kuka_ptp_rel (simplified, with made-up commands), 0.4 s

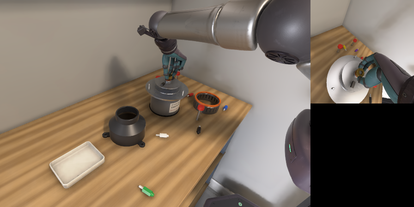R joints -45 65 -71 78 24 67 79, 603 -32 172, 0 0 -100, -6 -100 0, 20, tips 12 28 124, 24 64 124, 5 63 124, -10 43 56, -22 42 51. Torso joints 709. Base. Camera 307 546 483, 42 -70 -58, -82 -56 8

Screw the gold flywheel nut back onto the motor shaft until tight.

PTP_REL {A1 14.04, A2 5.64, A3 1.33, A4 -21.12, A5 7.80, A6 30.05, A7 33.07}
GRIP(4.9)
SET_thumb({thumb_x 1.7, thumb_y -0.2, thumb_z 0.6})
SET_middle({middle_x 0.0, middle_y -1.2, middle_z 0.0})
